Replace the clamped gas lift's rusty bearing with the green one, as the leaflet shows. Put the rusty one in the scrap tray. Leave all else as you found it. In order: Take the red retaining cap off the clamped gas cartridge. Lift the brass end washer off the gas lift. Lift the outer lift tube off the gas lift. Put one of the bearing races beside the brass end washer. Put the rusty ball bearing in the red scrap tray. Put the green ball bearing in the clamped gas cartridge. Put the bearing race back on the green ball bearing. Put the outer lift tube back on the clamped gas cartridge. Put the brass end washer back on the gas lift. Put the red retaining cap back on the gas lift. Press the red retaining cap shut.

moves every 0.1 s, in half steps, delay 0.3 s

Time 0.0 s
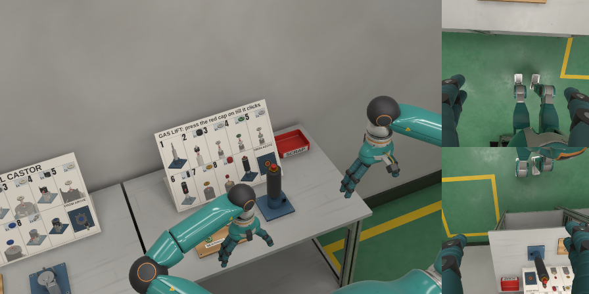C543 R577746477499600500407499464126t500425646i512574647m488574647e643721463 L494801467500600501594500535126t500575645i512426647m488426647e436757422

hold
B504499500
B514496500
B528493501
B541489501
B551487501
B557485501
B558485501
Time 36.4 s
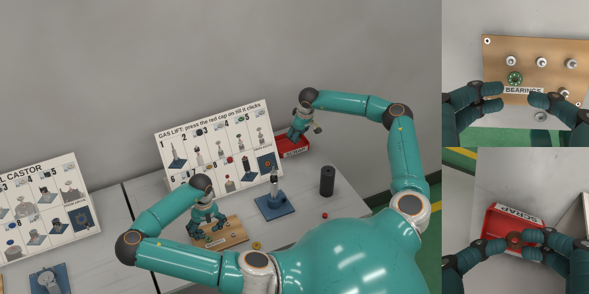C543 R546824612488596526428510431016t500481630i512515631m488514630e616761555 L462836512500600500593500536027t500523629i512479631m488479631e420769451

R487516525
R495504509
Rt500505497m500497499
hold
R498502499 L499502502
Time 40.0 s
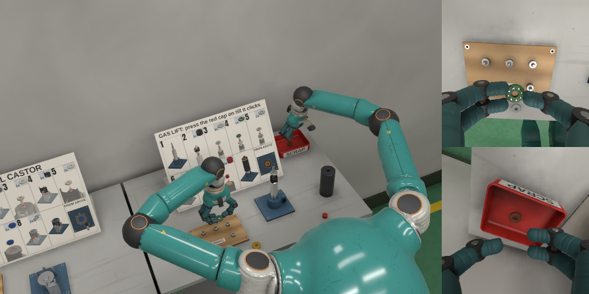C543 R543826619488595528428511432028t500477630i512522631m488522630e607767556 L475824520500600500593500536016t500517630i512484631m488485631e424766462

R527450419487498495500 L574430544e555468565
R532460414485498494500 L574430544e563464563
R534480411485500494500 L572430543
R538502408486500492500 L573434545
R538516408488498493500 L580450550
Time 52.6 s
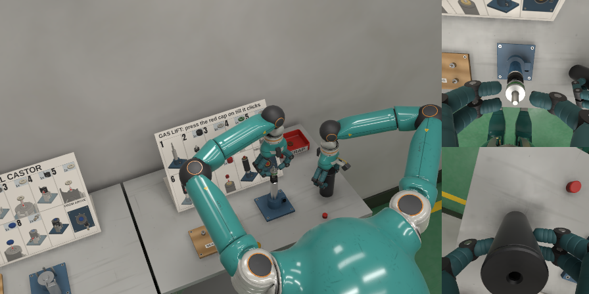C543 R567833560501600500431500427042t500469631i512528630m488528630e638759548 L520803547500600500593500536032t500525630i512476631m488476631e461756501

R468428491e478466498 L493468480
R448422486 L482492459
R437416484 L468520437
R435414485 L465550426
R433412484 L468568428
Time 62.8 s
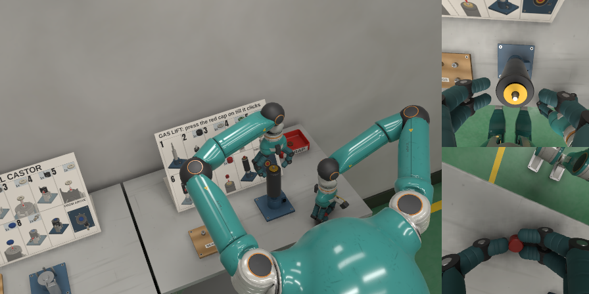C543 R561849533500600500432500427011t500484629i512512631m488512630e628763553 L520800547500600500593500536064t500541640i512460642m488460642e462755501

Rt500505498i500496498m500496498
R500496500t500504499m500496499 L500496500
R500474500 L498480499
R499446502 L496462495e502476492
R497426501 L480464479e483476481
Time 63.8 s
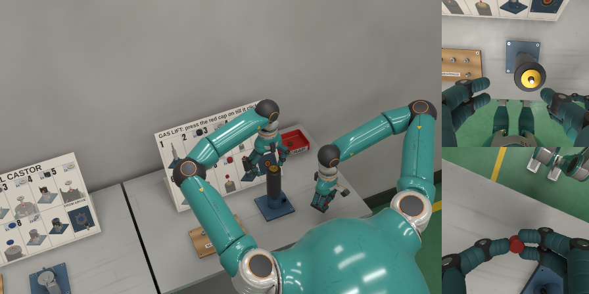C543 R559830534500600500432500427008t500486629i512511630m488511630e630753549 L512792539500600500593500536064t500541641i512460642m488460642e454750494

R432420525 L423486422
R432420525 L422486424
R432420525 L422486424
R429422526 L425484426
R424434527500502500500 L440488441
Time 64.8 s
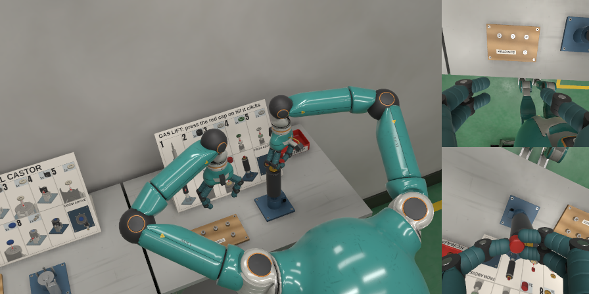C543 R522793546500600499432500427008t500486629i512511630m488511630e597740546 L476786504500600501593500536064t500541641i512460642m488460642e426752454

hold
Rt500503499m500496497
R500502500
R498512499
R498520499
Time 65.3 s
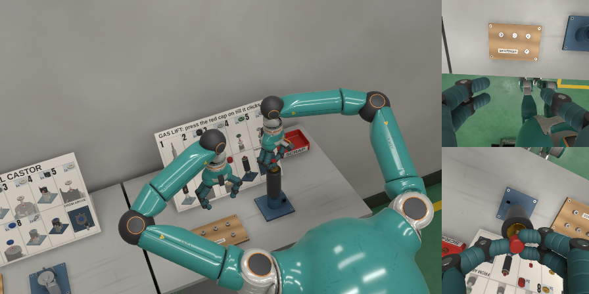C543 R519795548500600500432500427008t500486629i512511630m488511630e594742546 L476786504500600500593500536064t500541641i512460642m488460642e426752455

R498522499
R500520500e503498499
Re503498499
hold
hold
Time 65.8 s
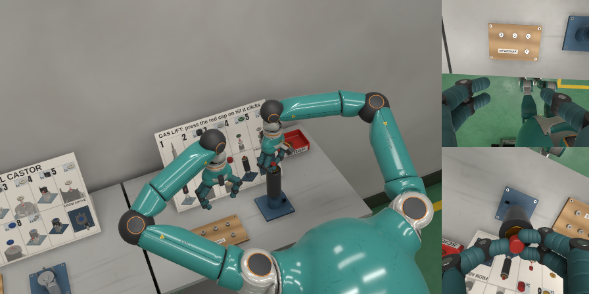C543 R519800547500600500432500427008t500486629i512511630m488511630e594743547 L476786504500600500593500536064t500541641i512460642m488460642e426752455

hold
Rt500502499i500498499m500498499
Rt500500499i500499500m500499500
Rt500498500i500502500m500501500
Rt500497500i500503500m500503500
Rt500496500i500504500m500504500
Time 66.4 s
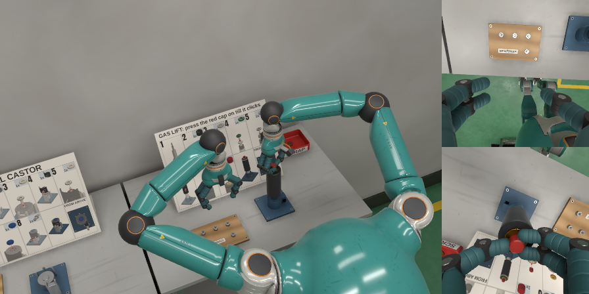C543 R519800548500600500432500427008t500486629i512511630m488511630e594743547 L476786504500600500593500536064t500541641i512460642m488460642e426752455

Rt500494500i500508500m500508500
Rt500496500
hold
Ri500502500
hold
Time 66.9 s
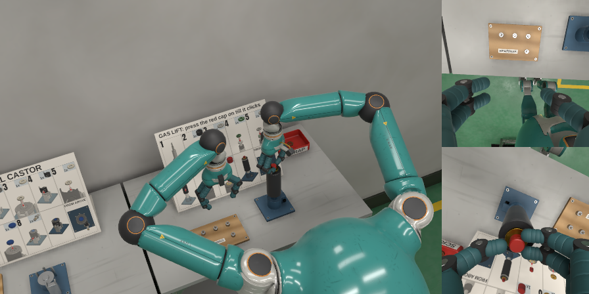C543 R519800548500600500431500427018t500481629i512516630m488515630e594743547 L476786504500600500593500536064t500541641i512460642m488460642e426752455

R500492500
R500474500
R493468491
R482480480
R477496477
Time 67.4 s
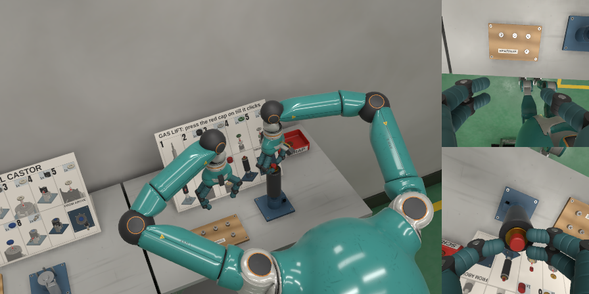C543 R519798548500600500431500427025t500478629i512520630m488520630e594742547 L476786504500600500593500536064t500541641i512460642m488460642e426752455

R482508483
R493514491
R499516497
R500516500
R500518500t500500501
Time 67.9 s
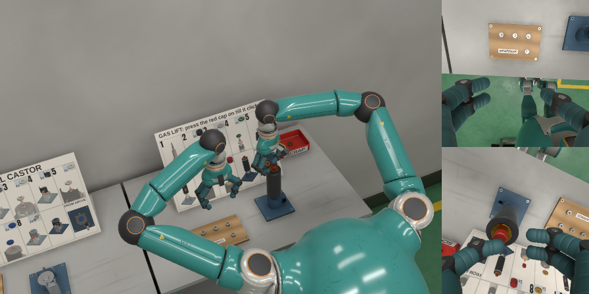C543 R515797543500600500431500427025t500478629i512520630m488520630e590741545 L476786504500600500593500536064t500541641i512460642m488460642e426752455

R500520500
Rt500499503
R498508499t500499504
R498494499t500498505
R498482499t500498505
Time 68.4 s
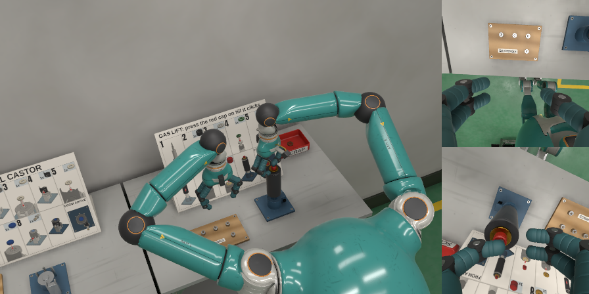C543 R515798544500600501431501427023t500480626i512520630m488520630e590741545 L477786504500600500593500536064t500541641i512460642m488460642e426752455

R500472500
R500474500t500501500m500500501
Rt500501498
hold
hold
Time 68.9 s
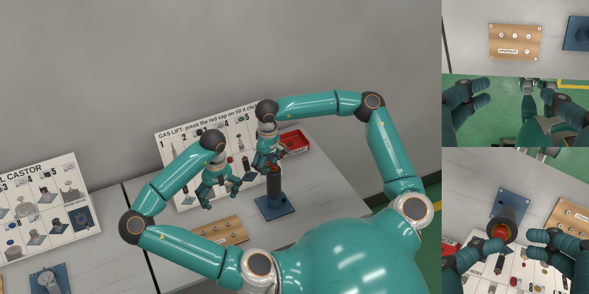C543 R515794543500600500432500427026t500477632i512520630m488520630e590740545 L476786504500600500593500536064t500541641i512460642m488460642e426752455

R527496497t500492500i500508500m500508500
R560492493t500486503i500516507m500517506
R585486490t500484509i500518511m500519511
R600484487t500487509
R605482488t500493507
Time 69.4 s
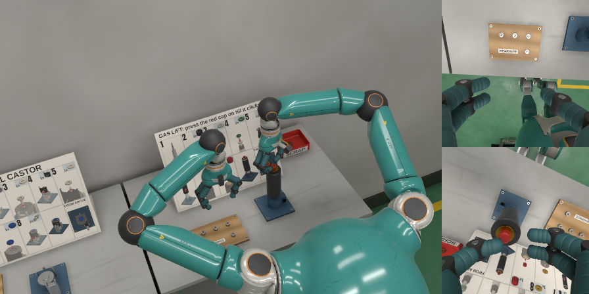C543 R519792543500600500432500427032t500475630i512524631m488524631e592739545 L476786504500600500593500536064t500541641i512460642m488460642e426752455

R605482488e605494488
R606484486e604496480
R606484486
R605484488
R600484487t500499500
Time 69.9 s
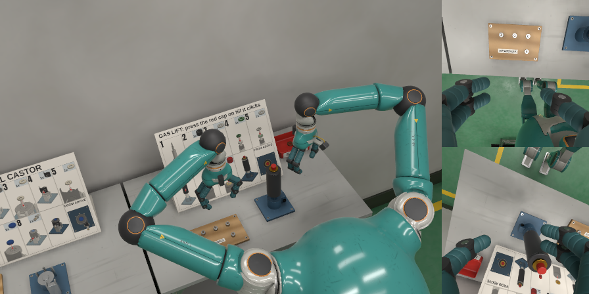C543 R549788539499600500431500427064t500459641i512540641m488540642e624737543 L476786504500600500593500536064t500541641i512460642m488460642e426752455

R582486490
R558490492
R530496497
R507498500500498500500
hold
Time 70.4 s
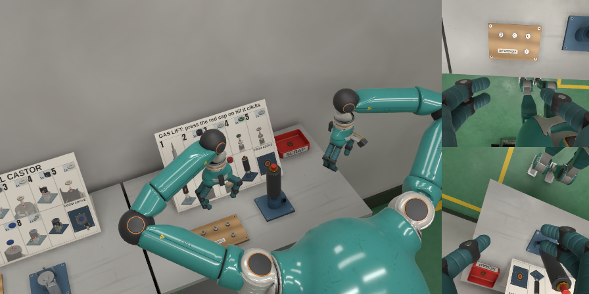C543 R573784537500600500431500427064t500459641i512540641m488540642e646741536 L476786504500600500593500536064t500541641i512460642m488460642e426752455

hold
hold
hold
hold
hold
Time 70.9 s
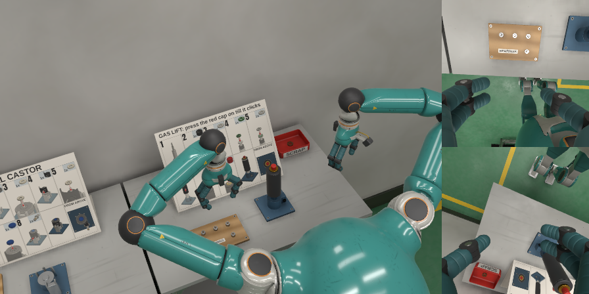C543 R574784536499600500432500427064t500459641i512540641m488540642e647741535 L476786504500600500593500536064t500541641i512460642m488460642e426752455

hold
hold
hold
hold
hold
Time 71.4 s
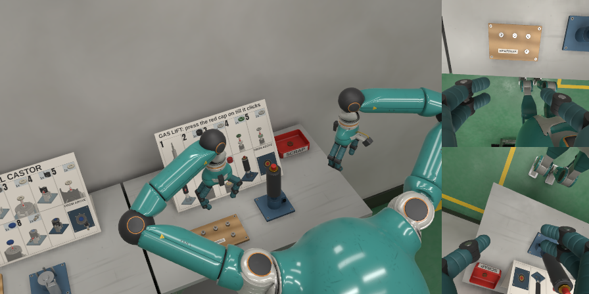C543 R574784536500600500432500427064t500459641i512540641m488540642e647741535 L476786504500600500593500536064t500541641i512460642m488460642e426752455

done
